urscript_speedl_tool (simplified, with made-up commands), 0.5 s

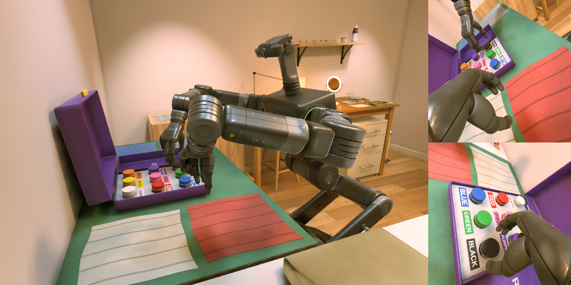R -161 355 923, 0 100 0, -38 0 -93, 61, tips 15 9 124, 24 85 125, 7 85 125, -10 41 66, -21 39 59. L -40 303 592, 0 100 0, 31 0 -95, 51, tips 15 -14 124, 24 -79 125, 6 -79 125, -10 -40 66, -21 -39 59. Base. Camera 440, -1 31 95, 100 4 0

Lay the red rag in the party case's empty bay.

right: speedl(in_tool([0.167, 0.028, -0.046, 0.00, 0.00, -0.41]), a=5)
right: rq_move(91)
right: set_thumb([0.000, 0.000, 0.000])
right: set_index([0.000, 0.000, 0.000])
right: set_middle([0.000, 0.000, 0.000])
right: set_ring([0.000, 0.000, 0.000])
right: set_little([0.000, 0.000, 0.000])
left: speedl(in_tool([0.000, 0.000, 0.000, 0.00, 0.00, 0.00]), a=5)
left: rq_move(120)
left: set_thumb([0.000, 0.000, 0.000])
left: set_index([0.000, 0.000, 0.000])
left: set_middle([0.000, 0.000, 0.000])
left: set_ring([0.000, 0.000, 0.000])
left: set_little([0.000, 0.000, 0.000])
set_base([0.000, 0.000, 0.000])
